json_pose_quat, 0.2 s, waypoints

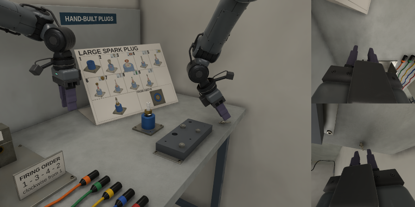R 426 -516 40, -5 -57 -82, 100 -9 1, 25. L 441 40 112, 0 0 -100, -85 -52 0, 33. Base. Camera -300 -93 387, 91 -19 -36, -20 -98 1
{"right": {"position": [0.426, -0.516, 0.040], "rotation": [0.205, 0.704, 0.643, -0.220], "gripper": 0.025}, "left": {"position": [0.441, 0.040, 0.112], "rotation": [0.001, 0.873, -0.488, 0.000], "gripper": 0.033}, "base": [0.000, 0.000, 0.000]}

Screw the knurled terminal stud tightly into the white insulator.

{"right": {"position": [0.425, -0.516, 0.034], "rotation": [0.204, 0.707, 0.640, -0.221]}}
